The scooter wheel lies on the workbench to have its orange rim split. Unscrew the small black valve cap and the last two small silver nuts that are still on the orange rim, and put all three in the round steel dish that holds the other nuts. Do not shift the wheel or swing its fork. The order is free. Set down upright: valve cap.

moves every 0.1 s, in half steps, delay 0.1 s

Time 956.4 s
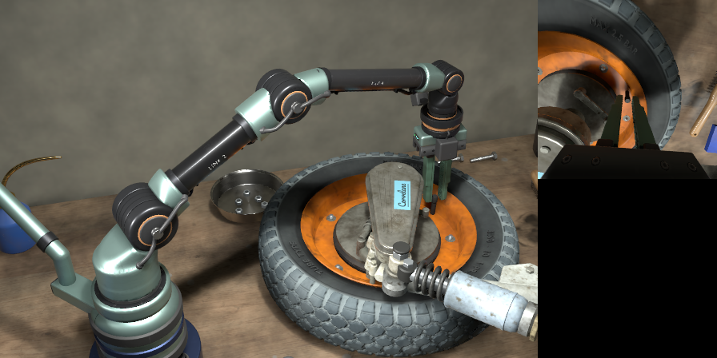C536 R562721526500600500600500500016

R500500500500612500500
R500500500500606500500
R500500500500572500500
R500500500500532500491
R500500500500506500500
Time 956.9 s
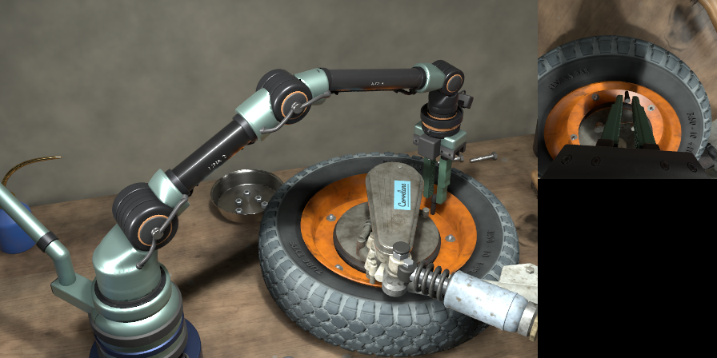C536 R562721526500600500569500427016

R500500500500488500500
R500500500500448500500
R500500500500410500500
R500500500500390500497
R500500500500386500497
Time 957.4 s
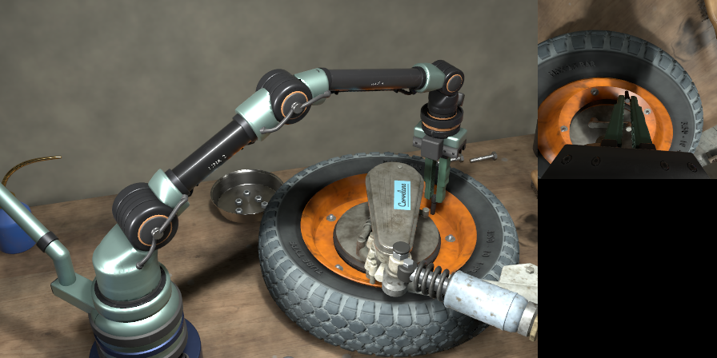C536 R562721526500600500592500461010

R500500500500386500497
R500500500500386500500
R498500500500386500500
R498500500500386500500
R498500500500386500500
